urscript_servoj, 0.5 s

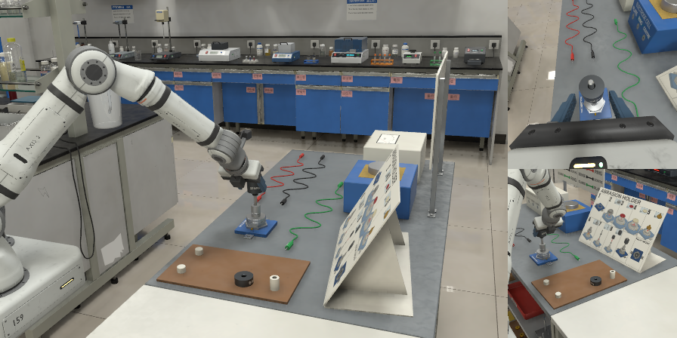R joints -46 38 94 67 30 82, 473 567 144, 3 69 -72, 100 -4 1, 62. Torso joints 515. Base. Camera 1007 -760 677, -35 88 -32, 93 36 -4
servoj([-0.7949, 0.6692, 1.6331, 1.1693, 0.5202, 1.4397])
rq_move(110)
set_torso([0.515])
set_base([0.000, 0.000, 0.0000])

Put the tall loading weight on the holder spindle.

servoj([-0.6873, 0.4853, 1.8197, 1.1516, 0.5928, 1.3761])
set_base([0.000, 0.000, 0.0001])
